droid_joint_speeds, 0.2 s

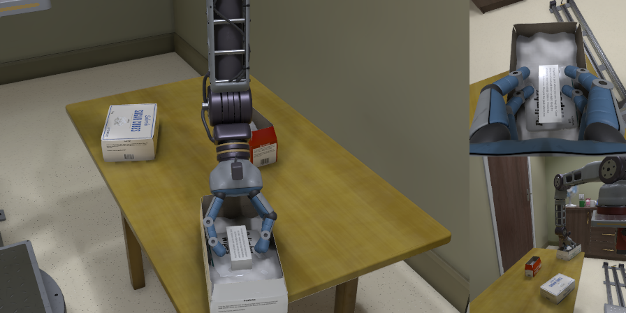R joints 41 87 94 68 -40 91, 509 -453 620, -22 -60 -77, -94 34 0, 54, tips 18 -36 147, 18 35 147, -18 32 147, -18 -33 147. Torso joints 526. Camera 153 -1203 1307, 36 77 -52, 90 -43 -2

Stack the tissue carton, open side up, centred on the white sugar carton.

[0.00, 0.00, 0.00, 0.00, 0.00, 0.00, 0.54, 0.000, 0.000, 0.000, 0.000, 0.000, 0.000, 0.000, 0.016, 0.000, 0.000, -0.005, 0.000, 0.000]
